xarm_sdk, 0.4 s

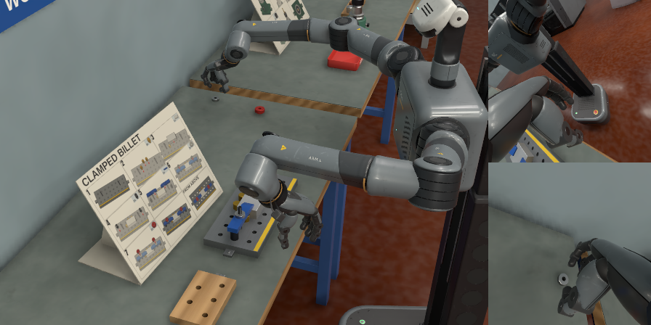R 663 -571 914, -1 0 -100, 68 -74 -1, 22, tips 17 20 107, 26 73 109, 6 44 75, -13 40 67. L 411 360 1035, 1 0 -100, 86 51 1, 50, tips 16 -13 124, 27 -80 125, 6 -80 124, -16 -80 121. Camera 482 1518 2025, 3 -83 -56, -100 -4 -1
right.set_servo_cartesian([663.5, -570.9, 913.9, -179.6, 0.3, 42.7])
right.set_gripper_position(197)
right.move_thumb(16.8, 19.6, 107.2)
right.move_index(26.4, 73.2, 109.1)
right.move_middle(5.6, 43.6, 74.6)
right.move_ring(-13.1, 40.0, 66.6)
left.set_servo_cartesian([410.5, 360.1, 1034.7, 179.4, 0.2, 120.6])
left.set_gripper_position(446)
left.move_thumb(16.5, -13.0, 123.5)
left.move_index(26.5, -79.8, 124.7)
left.move_middle(5.6, -80.0, 124.4)
left.move_ring(-15.5, -79.9, 120.8)

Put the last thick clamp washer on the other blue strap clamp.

right.set_servo_cartesian([667.2, -594.9, 882.0, -180.2, 0.2, 41.8])
right.set_gripper_position(198)
right.move_thumb(16.9, 19.6, 107.2)
right.move_index(26.7, 73.2, 109.0)
right.move_middle(5.6, 43.6, 74.8)
right.move_ring(-13.2, 39.9, 66.7)
left.set_servo_cartesian([410.8, 360.3, 1034.4, 179.5, 0.2, 120.6])
left.move_thumb(16.4, -13.1, 123.5)
left.move_index(26.6, -79.2, 124.7)
left.move_middle(5.6, -80.1, 124.4)
left.move_ring(-15.3, -80.1, 120.8)
